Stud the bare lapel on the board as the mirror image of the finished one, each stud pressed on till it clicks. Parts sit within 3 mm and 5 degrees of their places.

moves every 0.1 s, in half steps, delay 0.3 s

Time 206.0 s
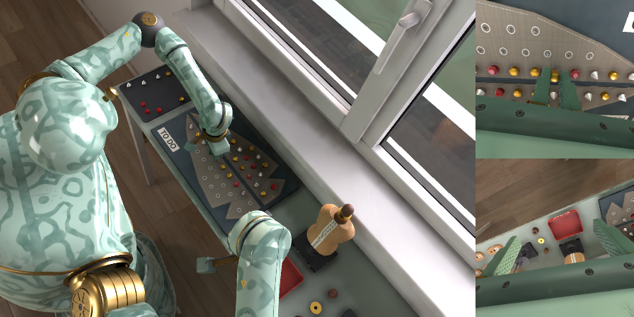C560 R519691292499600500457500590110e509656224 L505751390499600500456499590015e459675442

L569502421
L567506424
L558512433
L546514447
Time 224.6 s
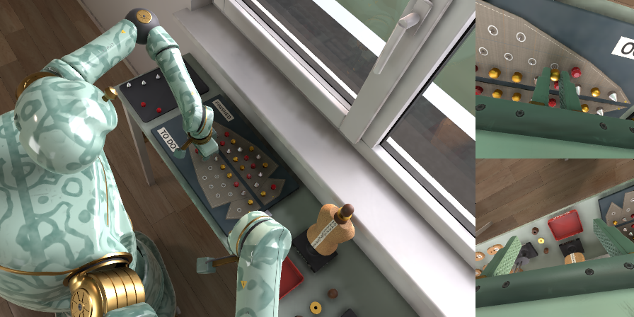C560 R519691292499600500457500590110e509655224 L494756397507600505441500581015e451676450

L498516499
L498518499
L499526502
L499530502
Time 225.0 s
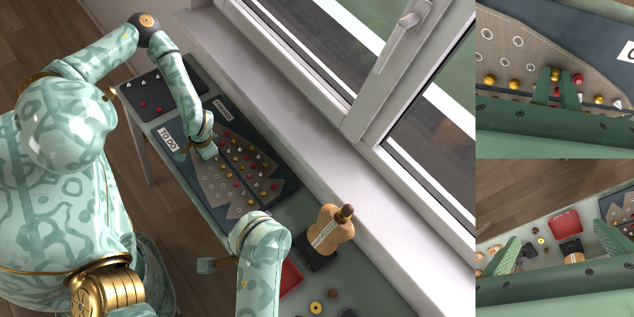C560 R519691292499600500457500590110e509655224 L494760396507600506441500581015e451679449

L499528502
L499526502
L499510502
L497496501
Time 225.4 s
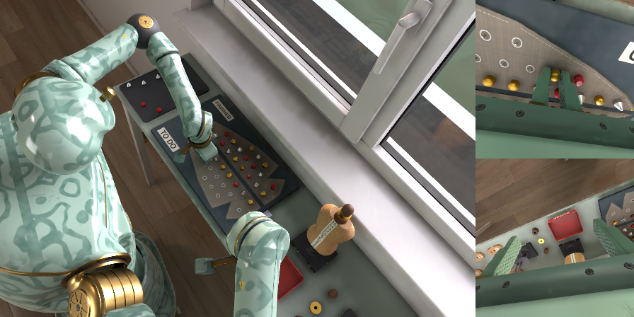C560 R519691292499600500457499590110e509655224 L494761396508600506441500581015e451679449

L498492499
hold
hold
hold
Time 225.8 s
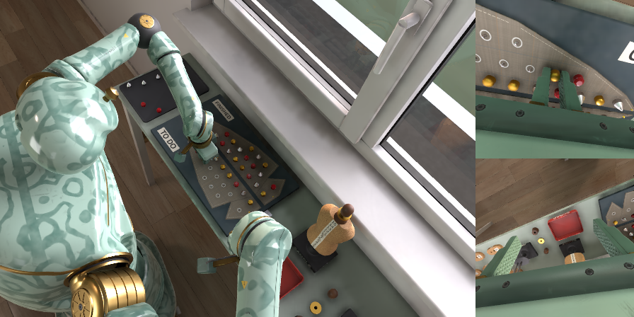C560 R520691292499600500457499590110e509656224 L494761396507600505441500581015e451679449

L498492499500500500510
hold
hold
hold
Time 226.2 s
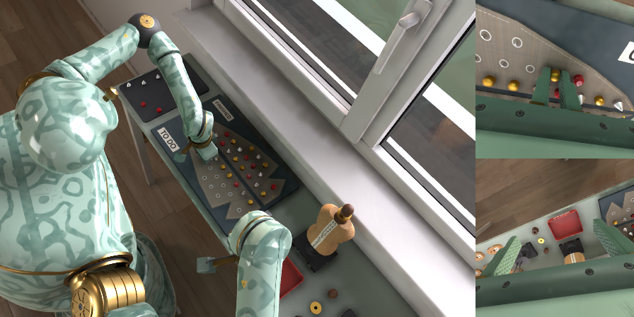C560 R520691292499600500457500590110e509656224 L494760396507600505442500581019e451679449

L499500502
L500492500
L497482501
L493474505
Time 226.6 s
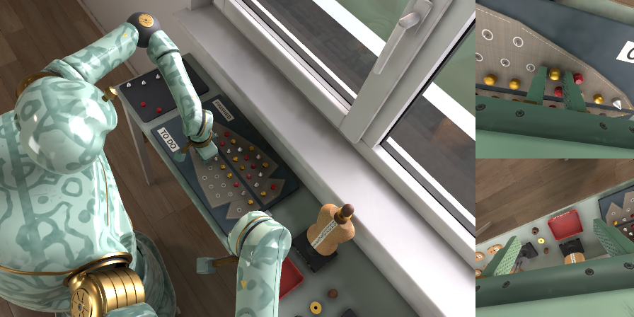C560 R519691292499600500457500590110e509655224 L494760396507600505441500581025e451678449

L489468517
L472470540499500502500
L454478562
L442488576498500504500
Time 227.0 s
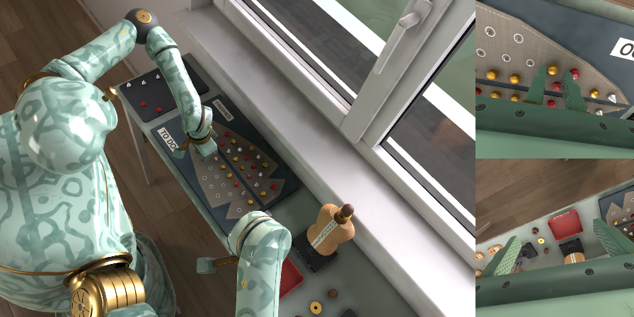C560 R519691292499600500457499590110e509656224 L492754398507600505441500581025e449675451

L439496583
L435500586498500504500
L435502586498500504500
L434500587498500504500
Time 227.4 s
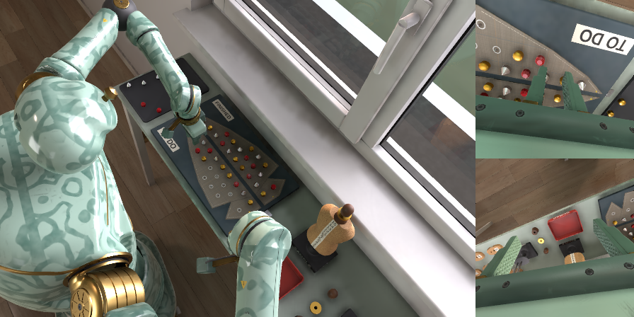C560 R519691292499600500457499590110e509656224 L481751414506600504442500581025e430674461

L434500587
L435500586500500504500
L437500587500500504500
L437500587498500504500
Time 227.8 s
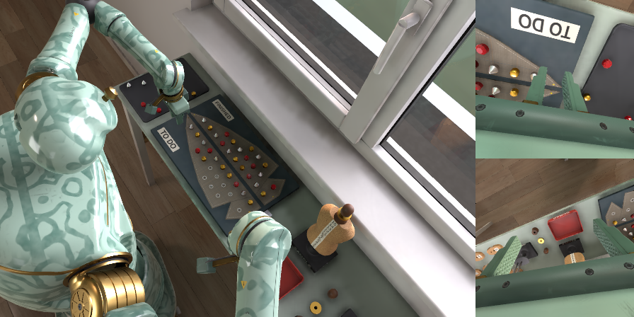C560 R519691292499600500457499590110e509656224 L469751430504600502442501581025e410675465

L436502588498498504500
L437504587
L436508584500500504500
L439512583
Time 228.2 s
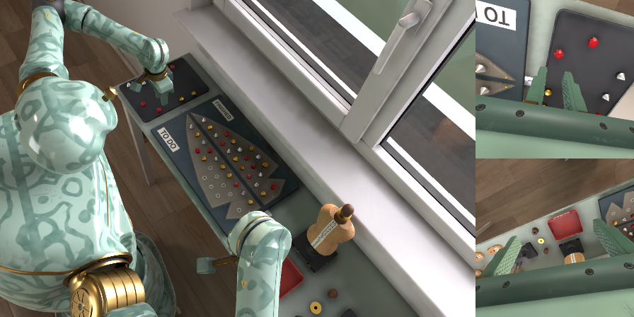C560 R519691292499600500457499590110e509656224 L456751450503600501442501581025e387678463

L444516577498500504500
L457514556
L473510535
L487504516
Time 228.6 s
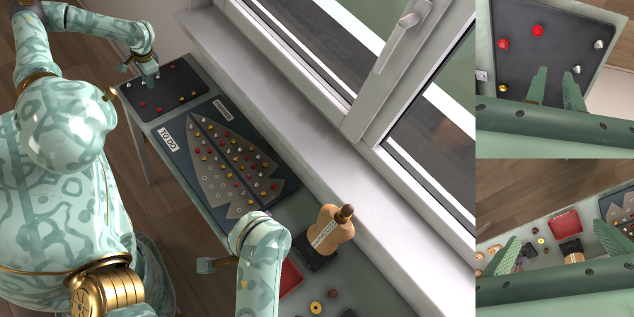C560 R519691292499600500457499590110e509656224 L443754468501600500442500581025e373680459

hold
L500500500
hold
L500502500
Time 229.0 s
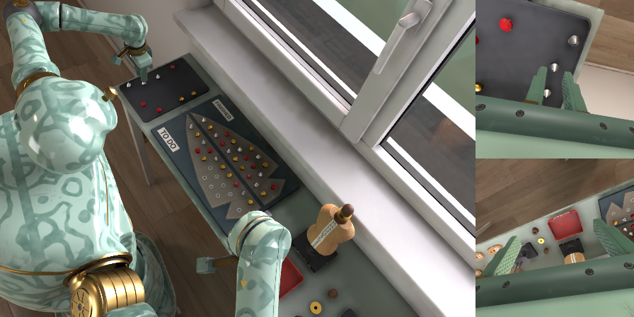C560 R519691292499600500457500590110e509656224 L438756475500600500441500581025e370680457

L500516500
L500530500
L500534500
L500528500
L498518499
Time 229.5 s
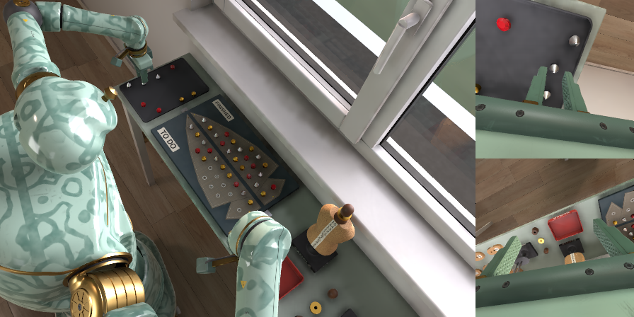C560 R519691292499600500457500590110e509656224 L438759475500600500441500581025e371680458

L498508499
L500502500
hold
L500500500
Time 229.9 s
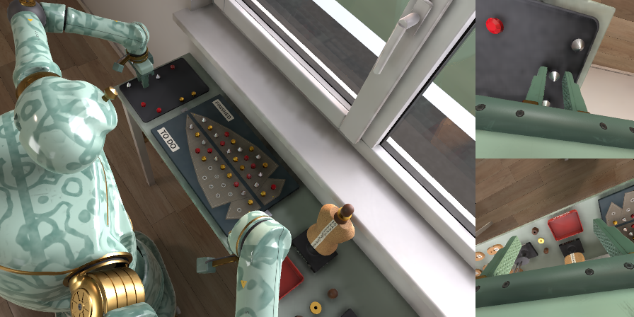C560 R519691292499600500457500590110e509656224 L438764475500600500441500581025e373680458

L498500499500500500475
hold
hold
hold
hold
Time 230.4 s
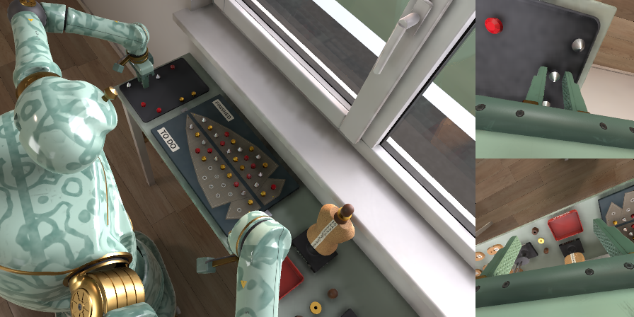C560 R519691292499600500457500590110e509656224 L438764475500600500441500581014e373680458

hold
L500486500
L501472498
L506458492
L514452482
L529456461
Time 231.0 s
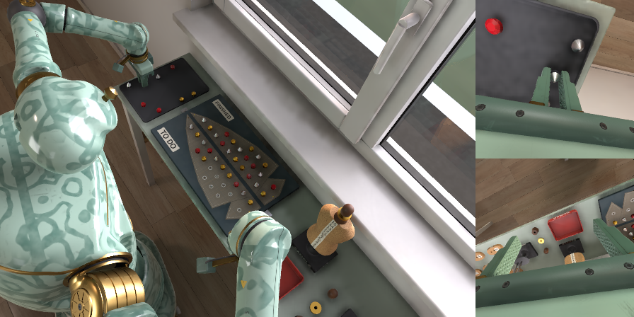C560 R519691292499600500457500590110e509656224 L438762475500600500441500581014e372680458

L546468438
L557482421
L561494413500500500500
L564500412e573492525
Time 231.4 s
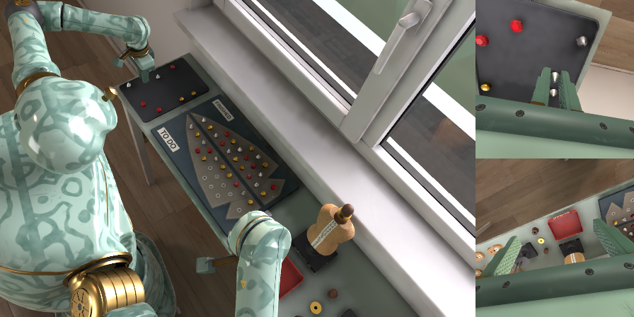C560 R519691292499600500457500590110e509655224 L441754471500600500441500581014e372680458

L567500411e585484522
L567498411e595480518
L565500410499500497500
L565498410
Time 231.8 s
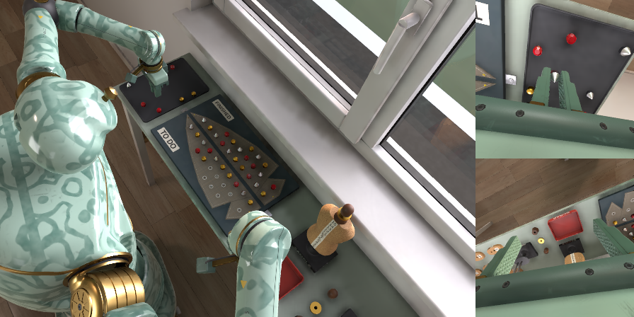C560 R519691292499600500457500590110e509655224 L456752450499600500441499581014e389678464

L565498410
L565498410
L565500410
L565500410
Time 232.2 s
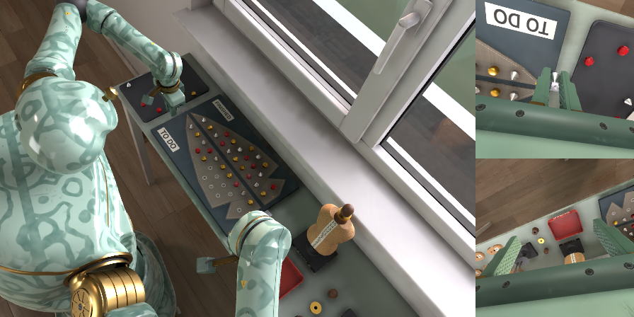C560 R519691292499600500457500590110e509656224 L470751430500600500441499581014e413675465

L565500410
L564502412
L563508413
L557512421499500497500
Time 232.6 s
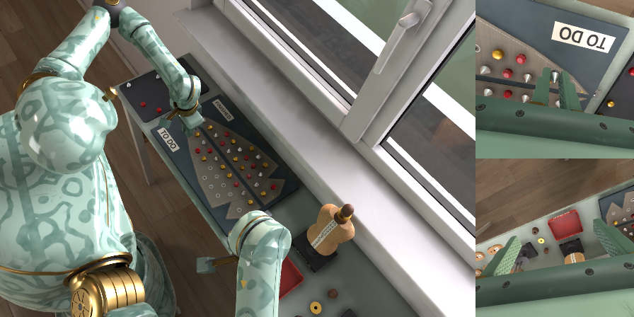C560 R519691292499600500457500590110e509656224 L483752410499600500441499581014e438673457

L547516436
L528514463
L512510486
L504506497
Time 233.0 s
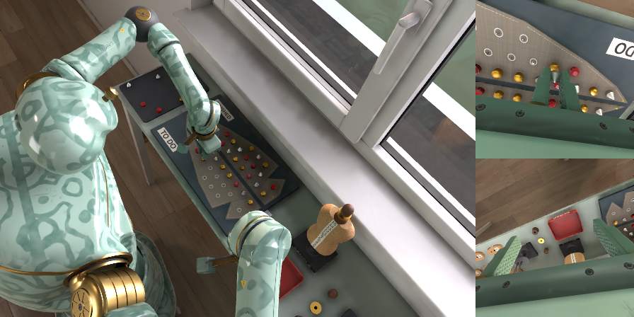C560 R519691292499600500457500590110e509656224 L495753394499600500441499581014e453674448

hold
L500498500
hold
hold
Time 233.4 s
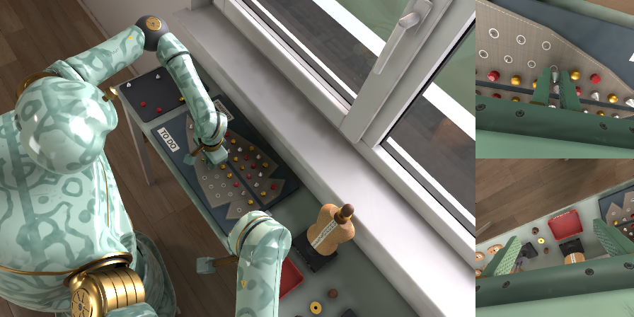C560 R519691292499600500457500590110e509656224 L499756389500600500441500581014e458676444

hold
L498510499
L499520497
L498520499
L498516499
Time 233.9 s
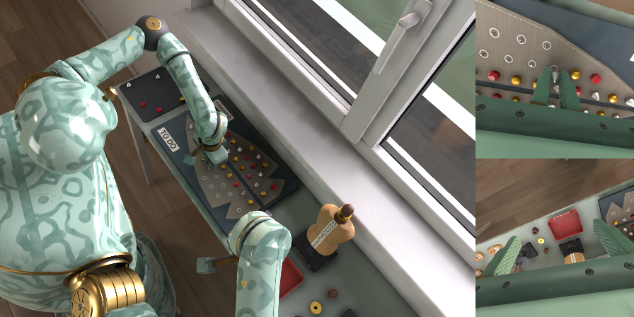C560 R519691292499600500457499590110e509656224 L499757389500600500441500581014e458677444

L500516500
L500518500
L497524501
L497530501
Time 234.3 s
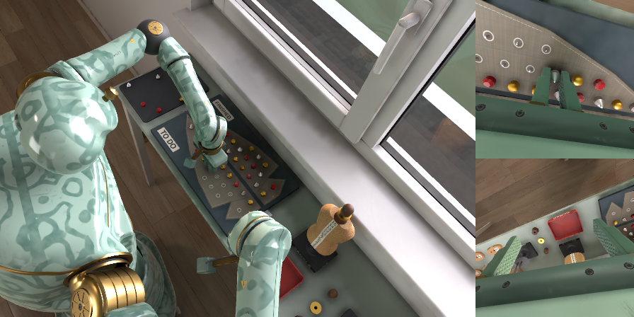C560 R519691292499600500457500590110e509656224 L499760389500600500441500581014e458679443

L497528501
L497526501
L497512501
L497496501
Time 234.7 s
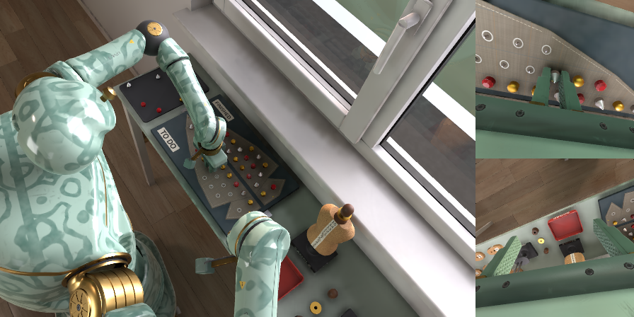C560 R519691292499600500457500590110e509655224 L499761389501600500441501581014e458680444

L498492499
hold
hold
hold
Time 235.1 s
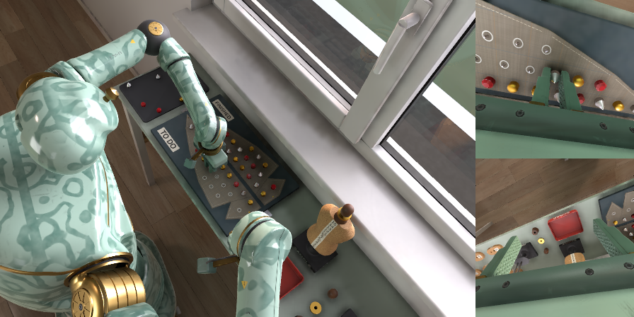C560 R520691292499600500457499590110e509656224 L499761389500600500441500581014e458679444

L498492499500500500511
hold
hold
hold
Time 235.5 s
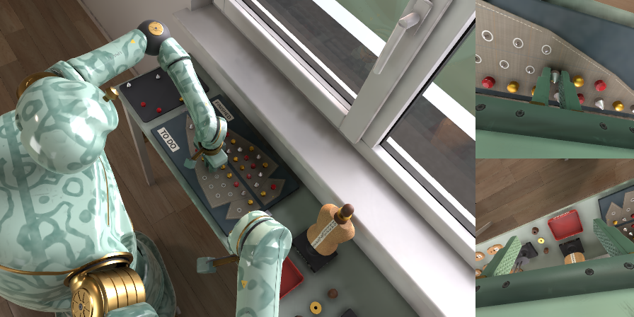C560 R520691292499600500457500590110e509656224 L499760389500600500441500581016e458679444

L499500502
L499492502
L497482501
L493474505
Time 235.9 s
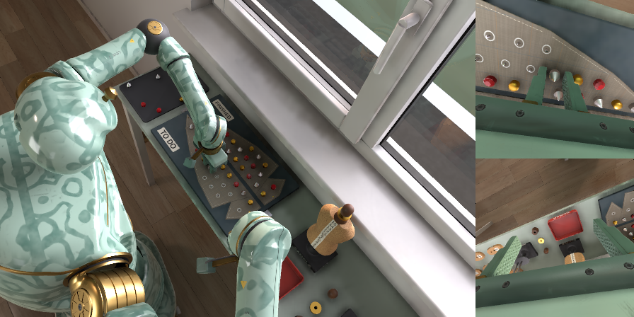C560 R519691292499600500457500590110e509656224 L499760389500600500441500581025e458679444

L485468515
L468470535
L446478555
L432488570
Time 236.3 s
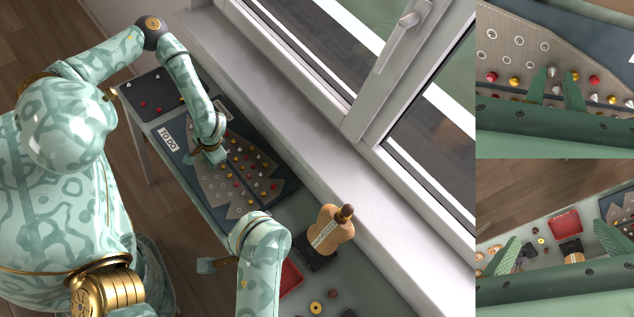C560 R519691292499600500457499590110e509656224 L497754390500600500441500581025e456675446

L424496576
L423500577
L423502579
L424500580501500503500
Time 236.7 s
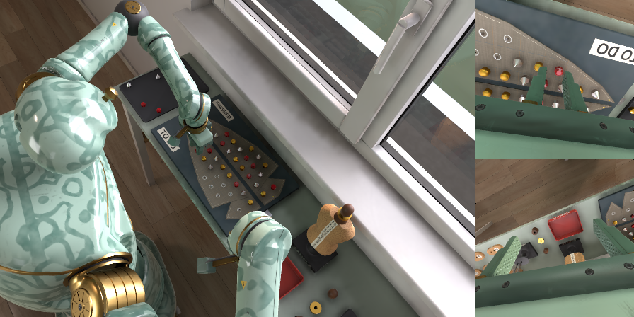C560 R519691292499600500457499590110e509656224 L484751405501600499441501581025e438673457

L423500579
L423500579
L423502579
L423506579
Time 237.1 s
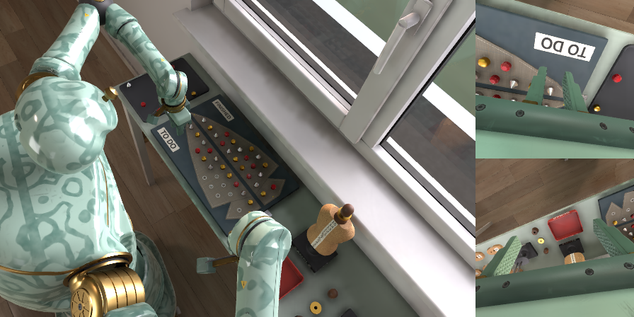C560 R519691292499600500457499590110e509656224 L468751422500600499441501581025e412675465

L422510581
L423514577501500503500
L431516572
L449514555
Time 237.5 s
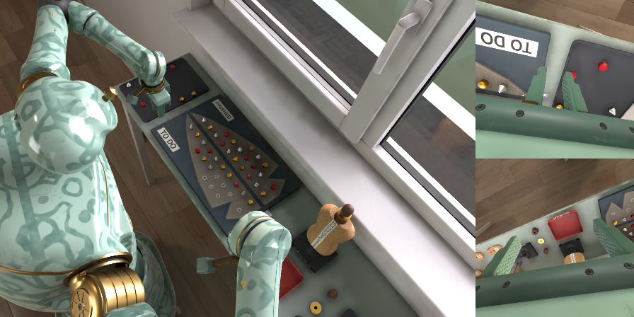C560 R519691292499600500457499590110e509656224 L452752439501600499441501581025e385679463

L466510534
L483506516
L495502506
hold
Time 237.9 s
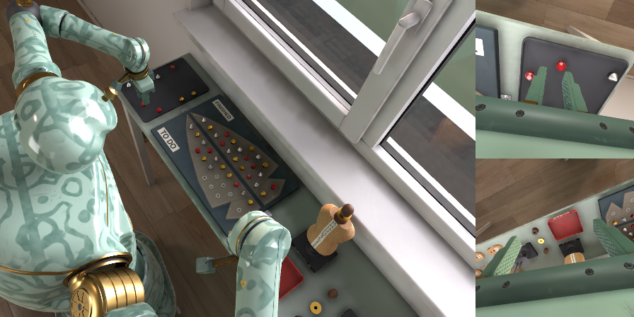C560 R519691292499600500457499590110e509656224 L440755451500600500441501581025e370681457

hold
L500516500
L498532499
L498534499
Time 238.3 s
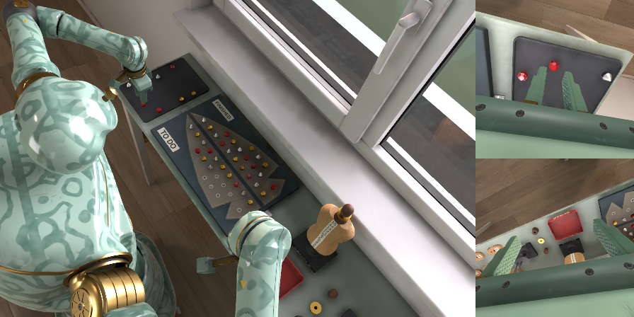C560 R519691292499600500457500590110e509656224 L440756452500600500441500581025e370681457

L498528499
L500518500
L500510500
hold
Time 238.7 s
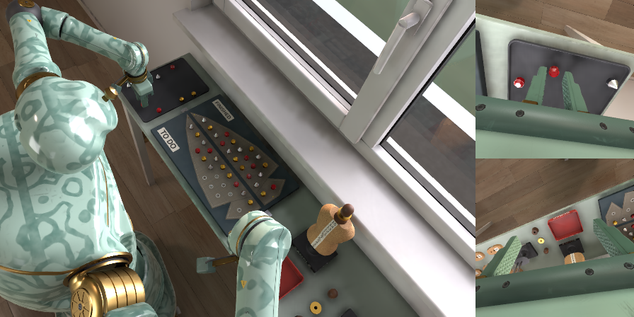C560 R519691292499600500457500590110e509656224 L440762452500600500441500581025e372681458

hold
L498500499500500500475
hold
hold
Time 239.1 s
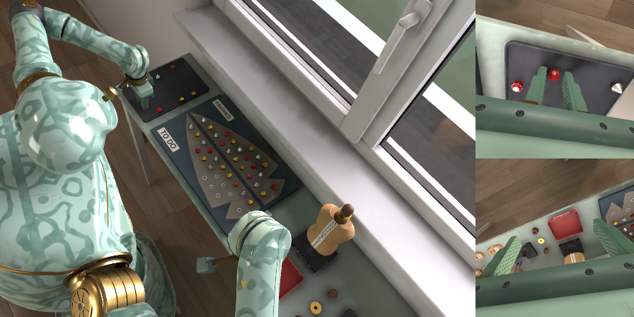C560 R519691292499600500457500590110e509656224 L440764452500600500441500581025e373681458

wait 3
L500486500
L501472498
L506458492
L516452483
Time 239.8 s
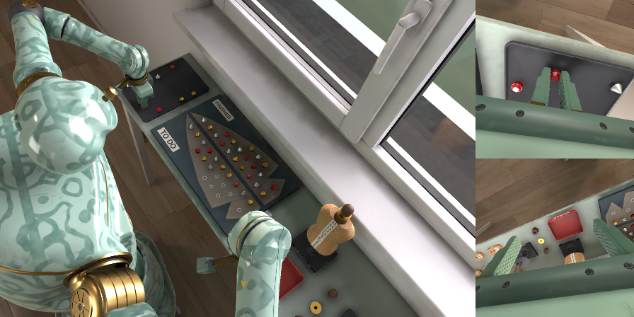C560 R519691292499600500457500590110e509656224 L440764452500600500441500581014e372681458

L535456464
L556468444
L569482428e596486532
L576494420e616480529
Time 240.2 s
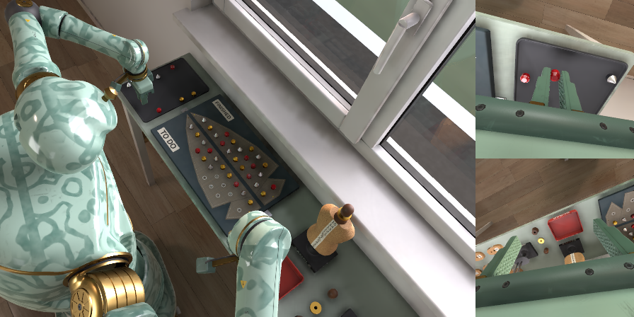C560 R519691292499600500457500590110e509656224 L441756450500600500441500581014e372680458

L577498421e628478519
L577500418499500497500e632480506
L578500416
L578500416
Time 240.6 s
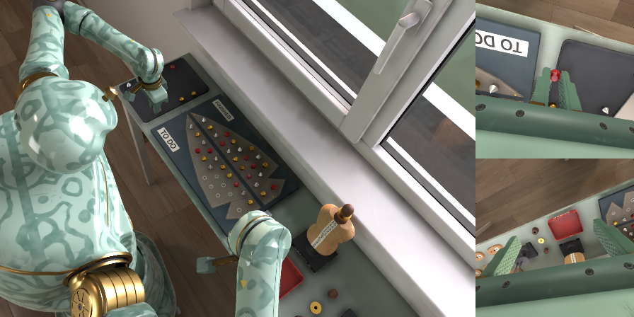C560 R519691292499600500457500590110e509655224 L457751433499600500441499581014e399676465

L578500416
L579500417
L579498417
L578500416
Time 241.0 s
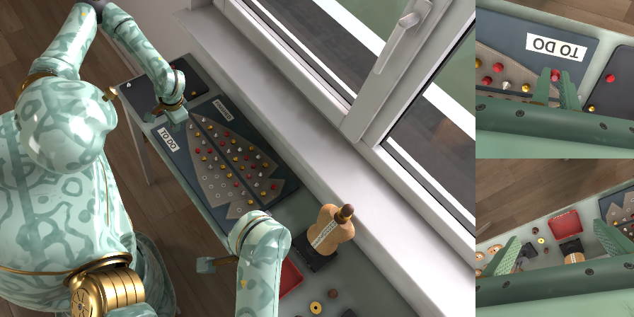C560 R519691292499600500457500590110e509655224 L473752415499600501441499581014e427673461

L577504418499500497500
L576508420
L567512429
L553516442
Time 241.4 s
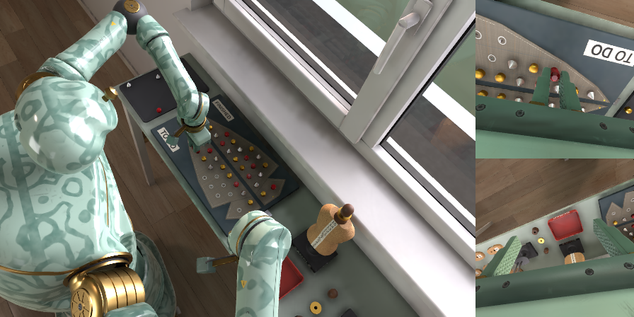C560 R519691292499600500457500590110e509655224 L488751399499600500441499581014e446672453

L534514466
L516510486
L505506496
hold
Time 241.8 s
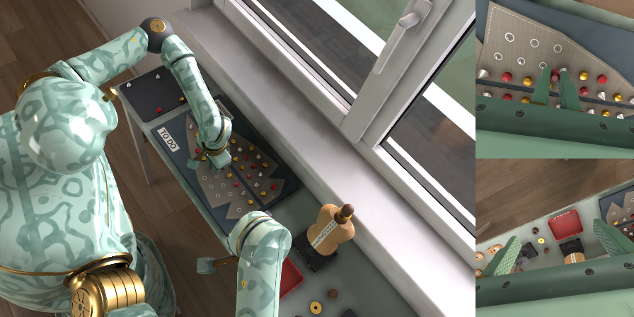C560 R519691292499600500457500590110e509655224 L502754384499600501441499581014e462675439

hold
L500510500
L498518499
L498520499
